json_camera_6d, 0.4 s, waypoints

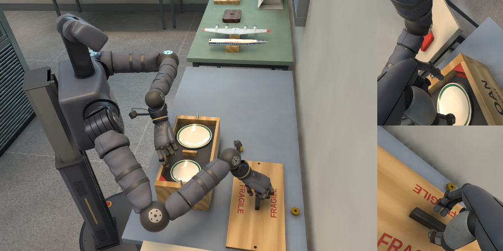R 259 257 1201, 7 75 66, 98 7 -19, 32, tips 15 23 124, 24 71 125, 7 70 125, -10 40 66, -22 39 60. L -71 116 1201, 37 73 58, 7 -64 76, 41, tips 14 -7 124, 24 -86 125, 5 -40 64, -10 -40 66, -22 -39 60. Base. Camera 1054, -7 -75 -66
{"right": {"position": [0.259, 0.257, 1.201], "rotation": [0.191, -0.655, 0.731, 0.979, 0.073, -0.190], "gripper": 0.032, "thumb": [0.015, 0.023, 0.124], "index": [0.024, 0.071, 0.125], "middle": [0.007, 0.070, 0.125], "ring": [-0.010, 0.040, 0.066], "little": [-0.022, 0.039, 0.060]}, "left": {"position": [-0.071, 0.116, 1.201], "rotation": [-0.927, 0.244, 0.286, 0.066, -0.643, 0.763], "gripper": 0.041, "thumb": [0.014, -0.007, 0.124], "index": [0.024, -0.086, 0.125], "middle": [0.005, -0.040, 0.064], "ring": [-0.010, -0.040, 0.066], "little": [-0.022, -0.039, 0.060]}, "base": [0.000, 0.000, 0.000]}

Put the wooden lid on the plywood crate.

{"right": {"position": [0.261, 0.273, 1.216], "rotation": [0.190, -0.655, 0.731, 0.979, 0.072, -0.190], "gripper": 0.032, "thumb": [0.015, 0.023, 0.124], "index": [0.024, 0.070, 0.125], "middle": [0.007, 0.070, 0.125], "ring": [-0.010, 0.040, 0.065], "little": [-0.021, 0.039, 0.060]}, "left": {"position": [-0.071, 0.116, 1.201], "rotation": [-0.927, 0.244, 0.286, 0.066, -0.643, 0.763], "gripper": 0.040, "thumb": [0.014, -0.008, 0.124], "index": [0.024, -0.085, 0.125], "middle": [0.005, -0.039, 0.064], "ring": [-0.010, -0.040, 0.066], "little": [-0.021, -0.039, 0.060]}, "base": [0.000, 0.000, -0.001]}
